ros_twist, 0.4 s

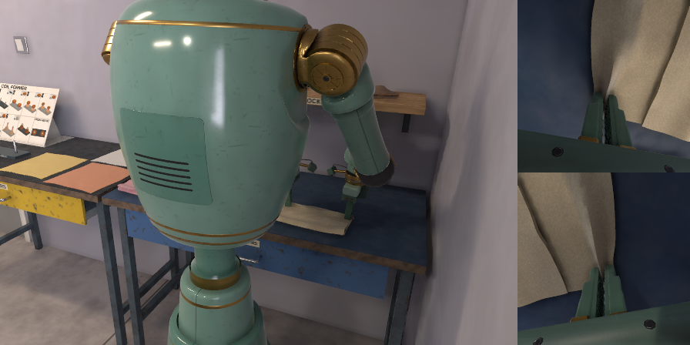R 480 -217 796, 0 7 -100, 100 0 1, 5. L 479 -6 796, 1 -7 -100, -100 0 -1, 5. Base. Camera -692 -433 1390, 84 39 -36, 43 -90 2

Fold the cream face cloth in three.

right_twist: {linear: {x: -0.007, y: -0.001, z: 0.021}, angular: {x: 0.01, y: -0.13, z: -0.02}}
right_gripper: {position: 0.005}
left_twist: {linear: {x: -0.005, y: 0.001, z: 0.022}, angular: {x: 0.01, y: -0.12, z: 0.00}}
left_gripper: {position: 0.005}
cmd_vel: {linear: {x: 0.000, y: 0.000}, angular: {z: 0.000}}
